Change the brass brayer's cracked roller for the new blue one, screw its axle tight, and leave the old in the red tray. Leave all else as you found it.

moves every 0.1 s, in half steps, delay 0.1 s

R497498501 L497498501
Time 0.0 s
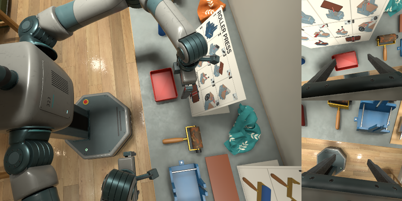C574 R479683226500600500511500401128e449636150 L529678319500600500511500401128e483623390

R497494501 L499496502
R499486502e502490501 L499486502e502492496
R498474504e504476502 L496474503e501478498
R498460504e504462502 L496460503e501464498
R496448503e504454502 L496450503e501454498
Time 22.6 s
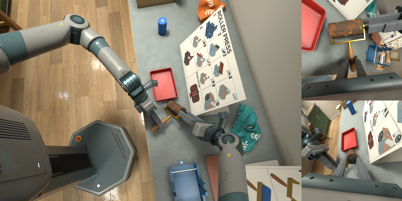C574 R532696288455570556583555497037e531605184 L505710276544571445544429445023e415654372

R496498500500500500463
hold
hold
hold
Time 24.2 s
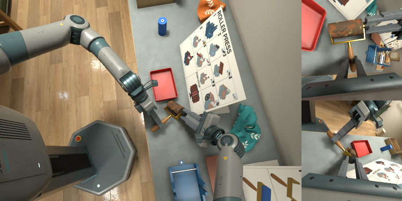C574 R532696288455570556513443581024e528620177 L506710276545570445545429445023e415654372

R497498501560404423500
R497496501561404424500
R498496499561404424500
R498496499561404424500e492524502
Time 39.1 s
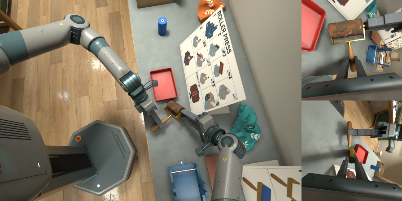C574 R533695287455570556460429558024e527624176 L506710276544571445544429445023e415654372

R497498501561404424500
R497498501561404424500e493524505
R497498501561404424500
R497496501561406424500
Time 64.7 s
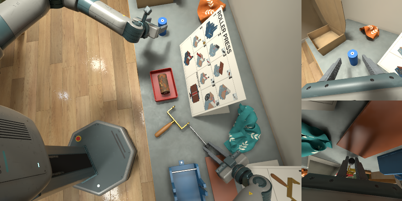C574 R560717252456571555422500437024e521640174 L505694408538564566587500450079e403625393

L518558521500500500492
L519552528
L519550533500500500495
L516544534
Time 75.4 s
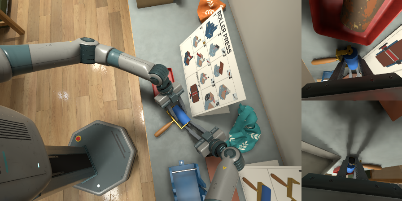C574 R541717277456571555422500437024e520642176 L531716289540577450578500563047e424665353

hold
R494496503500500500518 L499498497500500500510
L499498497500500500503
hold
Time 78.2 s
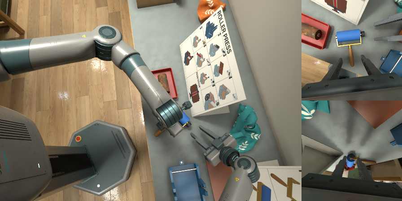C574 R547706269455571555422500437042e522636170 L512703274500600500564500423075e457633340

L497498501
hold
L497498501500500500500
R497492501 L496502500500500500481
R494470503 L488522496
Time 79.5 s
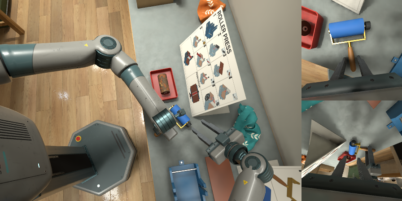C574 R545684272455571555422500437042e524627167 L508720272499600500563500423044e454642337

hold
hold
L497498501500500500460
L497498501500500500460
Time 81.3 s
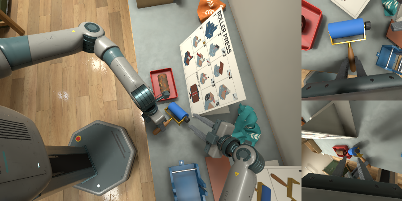C574 R539686279455571555477550416042e523632171 L507713274531587462555451433023e426653364

R483506518533450461500 L490478510468500471500
R486506513531452464500 L490484510474498477500
R491502509520466475500
L495492504
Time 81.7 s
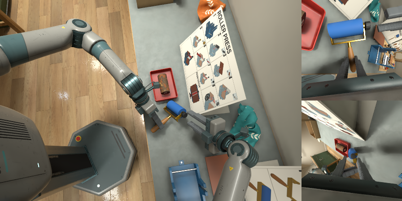C574 R537688282455571555513566426042e523635172 L506710276544572447546431444023e413658370

R495498502503494495500 L499494502497500496500
hold
hold
L497496501502500496500
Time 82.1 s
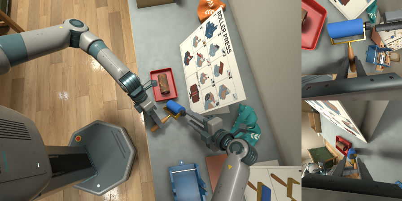C574 R536688283455571554520567429042e523635173 L505710276545571445545429446023e412658370

hold
hold
hold
R491510509
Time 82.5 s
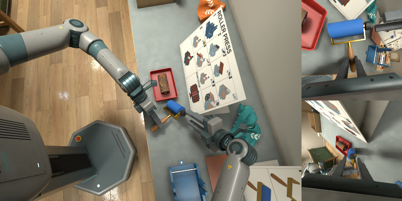C574 R536688283455571554520567429042e523635173 L505710276545571445545429446023e412658370

R483522518
R478530524
R480530525
R481526522500500500500
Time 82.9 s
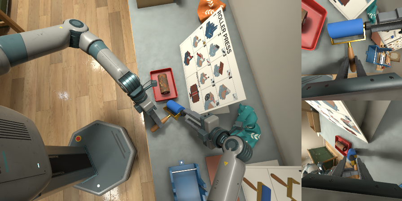C574 R534692286455571554519567429042e522637175 L505710276545571445545429446023e412658370

R483520518
R488512509
R493504505
hold
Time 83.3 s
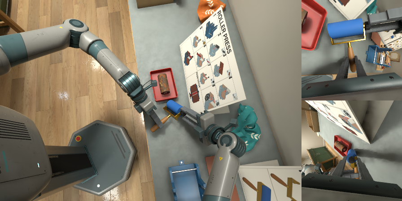C574 R532695288455571554519567429042e522639177 L505710276545571445545429446023e412658370

hold
R497498501500500500460
R497498501500500500460
R498498499500500500469
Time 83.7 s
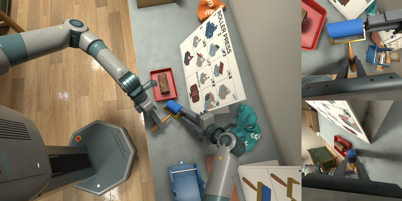C574 R532695288455571554519567429024e522639177 L505710276545571445545429446023e412658370

hold
hold
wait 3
R497496501480532524500
R497498501460564549500
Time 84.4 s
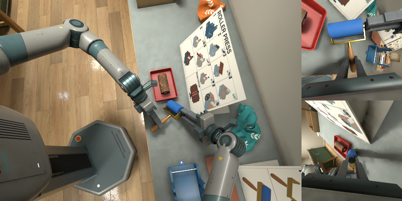C574 R532695288455571554519567428024e522639177 L505710276545571445545429446023e412658370

R497496501443588567500
R497498501441594572500
R498498499438596573500
R498498499440596574500e510478503
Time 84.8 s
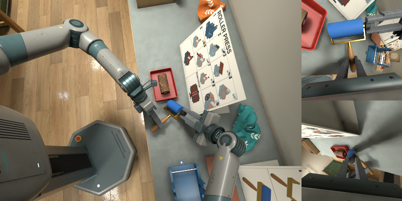C574 R532695288454571554451531418024e523636177 L505710276545571445545429446023e412658370

R498496499438596573500
R497496501438598573500
R497496501438598573500
R497498501438598573500
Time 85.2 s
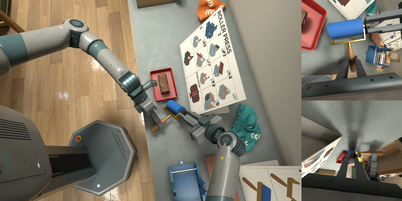C574 R532695288454571554413476458024e524632177 L506710276545570445545429446023e412658370

R497498501438596573500
R497498501438596573500
R498498499438598573500
R498498499438598573500e511468508
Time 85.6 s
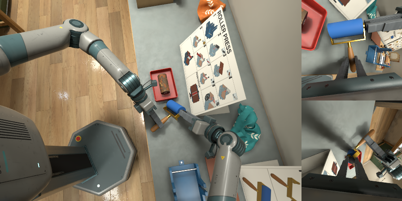C574 R531695288454571554423438514024e525630177 L505710276545570445545429446023e412658370

R498498499438598573500
R499496502438596573500
R499498502438596573500
R499498502438596573500
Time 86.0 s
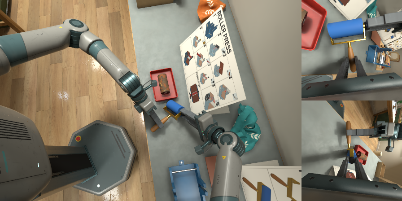C574 R532695288454570554486434574024e527623178 L506710276545571445545429446023e412658370

R498498499438598573500
R498496499438598573500
R498496499438596573500
R497498501438596573500
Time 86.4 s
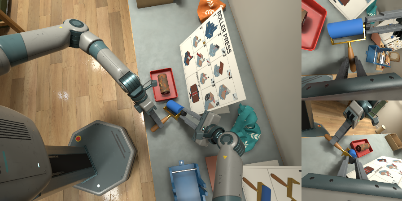C574 R532695288454570555554473580024e529618179 L505710276545571445545429446023e412658370

R497498501438596573500
R497498501438596573500
R497498501438596573500
R497498501440592570500
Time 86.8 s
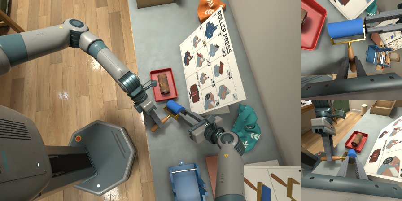C574 R532696288454570555587522545024e530614180 L505710276545570445545429446023e412658370

R498498499457566550500
R498498499477536526500
hold
hold
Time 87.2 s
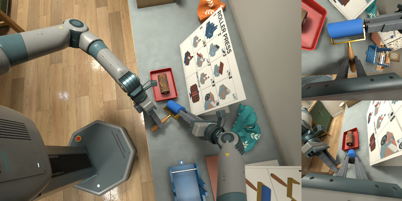C574 R532695289455571554586552505024e531609182 L505710276545570445545429446023e412658370

hold
hold
R497498501500500500513
hold
hold
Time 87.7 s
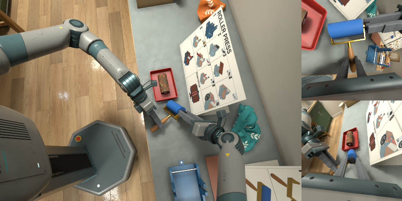C574 R532696289455570555585552504037e531609182 L505710276545571445545429446023e412658370

hold
R496498498510482485500
R496496500529452463500
R496498498547426441500
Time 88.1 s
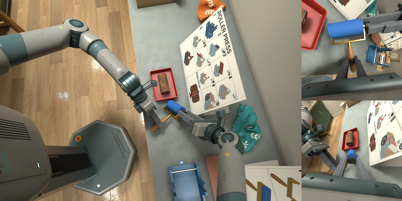C574 R532696288454571554588545515037e531610182 L505710276545571445545429446023e412658370

R497496501558410431500
R498498499562406427500
R498498499563404425500
R498498499561404424500e493534496
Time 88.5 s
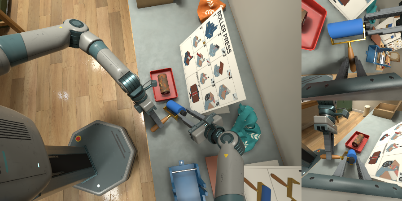C574 R532695288454571554578502563037e530614180 L505710276545571445545429446023e412658370

R497498501561404424500
R497496501560404426500
R497498501560404426500
R497498501562404427500
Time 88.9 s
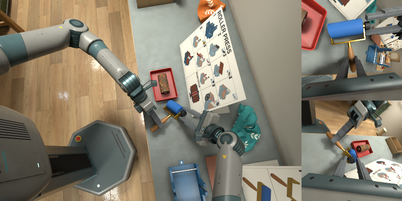C574 R532695289455571554514446583037e528621178 L505710276545571445545429446023e412658370

R497498501563404425500
R496498498563402425500
R498498499563404425500
R497498501560404426500
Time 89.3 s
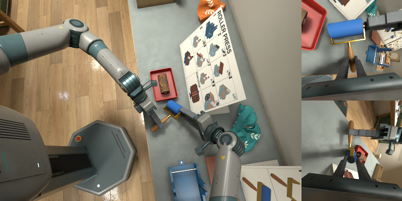C574 R532695288455571554454429553037e527626177 L505710276545571445545429446023e412658370

R497498501560404426500
R497496501561404424500e494522506
R496498500563402425500
R497498501563402425500
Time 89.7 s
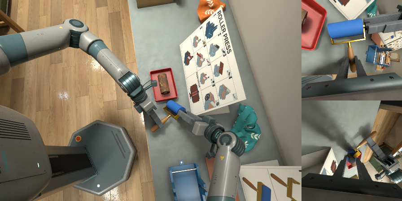C574 R532695288455571554411457483037e525631176 L505710276545571445545429446023e412658370

R496498500560402426500
R497498501560404426500
R497498501560404426500
R497498501562404427500
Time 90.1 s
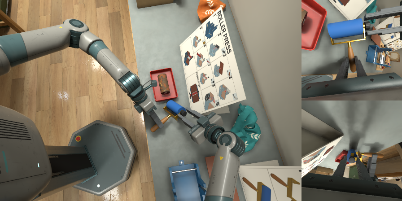C574 R532696288455571554425503434037e524634177 L505710276545571445545429446023e412658370

R498498499562404427500
R496498498561402424500
R498498499561404424500
R496498500549420438500e496510507
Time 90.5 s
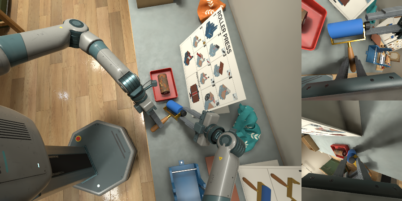C574 R532695288455571554492558419037e522639177 L505710276545571445545429446023e412658370

R497498501532450462500
hold
hold
hold
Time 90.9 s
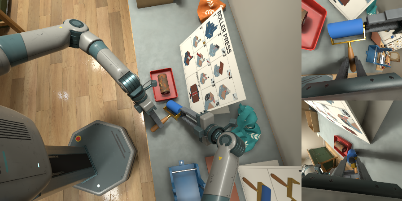C574 R532696289454571554519567429037e521640177 L505710276545571445545429446023e412658370

hold
R496496500500500500463
hold
hold
hold
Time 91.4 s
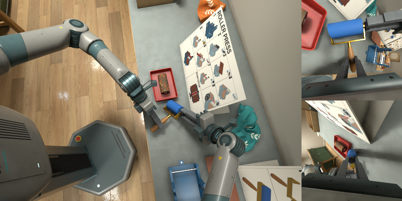C574 R532695289454571554519567429024e522639177 L505710276545571446545429446023e412658370

R498498499489518512500
R498498499469548536500
R497498501452574556500
R497498501442590569500
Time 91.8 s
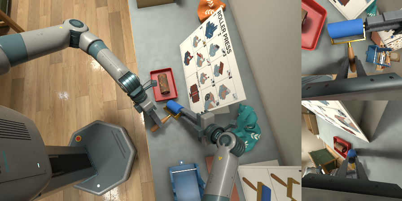C574 R532696288455571554507564423024e522639177 L505710276545570445545429446023e412658370

R497498501441596572500
R498498499440598574500
R498496499438596573500
R498496499438596573500e511474506
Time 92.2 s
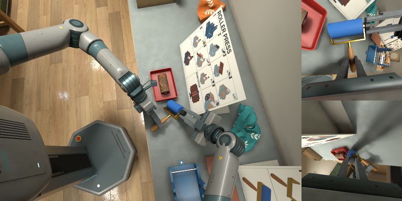C574 R531696289455571554444525421024e523637177 L505710276545570445545429446023e412658370

R497498501438598573500
R497498501438598573500
R497498501438598573500
R497498501440596574500
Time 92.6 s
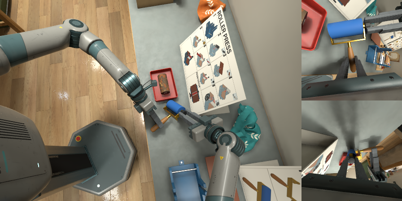C574 R531696289454571554411463473024e525631177 L505710276545570445545429446023e412658370

R497496501440598574500
R497496501438598573500
R497496501438598573500e511468508
R497498501438596573500
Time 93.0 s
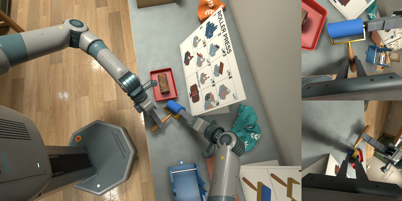C574 R531696289455571554439431539024e526627177 L506710276546570446545429446023e412658370

R498498499438596573500
R498498499438596573500
R498498499438598573500
R498498499438598573500
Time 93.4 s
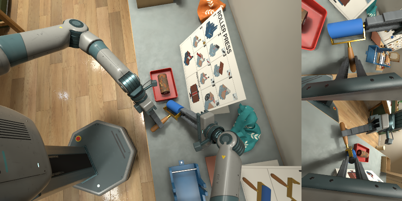C574 R531696289454571554495437578024e527623178 L505710276545570445545429446023e412658370

R497496501438598573500
R497496501438596573500
R497498501438596573500
R497498501440596574500e511460522
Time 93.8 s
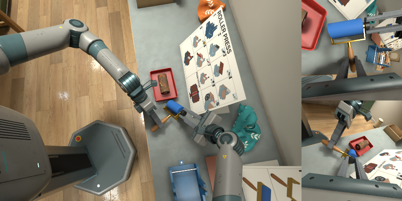C574 R531696289455571554561480577024e529618179 L505710276545570445545429446023e412658370

R497498501440598574500
R497498501438598573500
R497496501449580561500
R498498499468550538500
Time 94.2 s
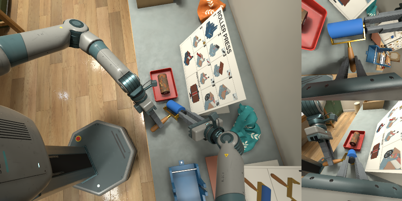C574 R531696289455570555589535529024e531611181 L505710276545571445545429446023e412658370

hold
R498498499495506504500
hold
hold
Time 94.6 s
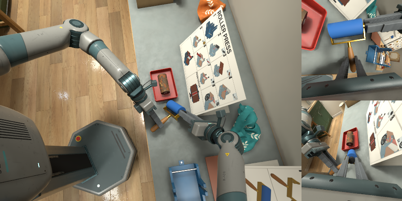C574 R531696289455570555585552504024e531608183 L505710276545570445545429446023e412658370

R497498501500500500513
hold
hold
hold
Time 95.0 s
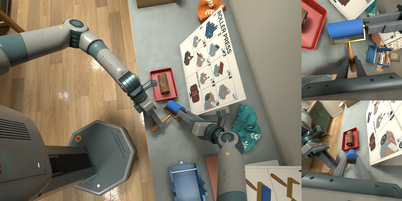C574 R532696289454570554585552504037e531608183 L505710276545571445545429446023e412658370

R496498500503494495500
R496496500520468475500
R496496500540438451500
R498498499554416434500
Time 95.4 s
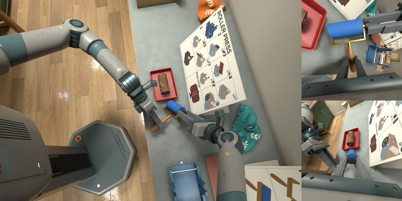C574 R531696289454571554589540522037e531610182 L505710276545571445545429446023e412658370

R498498499559408428500
R498498499560404426500
R498498499560404426500
R497498501560404426500
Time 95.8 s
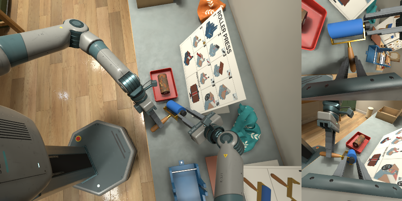C574 R531696289455571554573495568037e530615180 L505710276545571445545429446023e412658370

R497498501562404427500
R497498501563404425500
R498498499563404425500
R496498498563404425500
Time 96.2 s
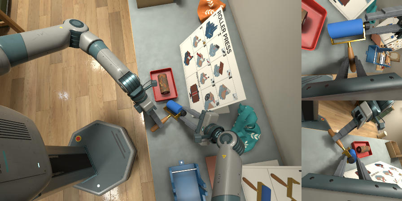C574 R531696289455571554514446583037e528621178 L505710276545571445545429446023e412658370

R497498501560404426500
R497498501560404426500
R497498501560404426500
R496498500562402427500
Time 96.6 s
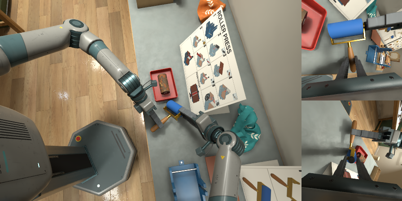C574 R532696289455571554440431540037e526628177 L505710276545571445545429446023e412658370

R496498500563402425500
R497498501563402425500
R497498501563404425500e493520505
R497498501560404426500
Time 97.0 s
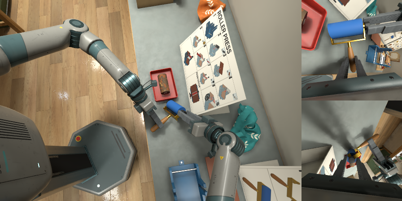C574 R531696289454570554411463474037e524633177 L505710276545571445545429446023e412658370

R498496499560404426500
R497498501560404426500
R496498498561404424500
R497498501563402425500
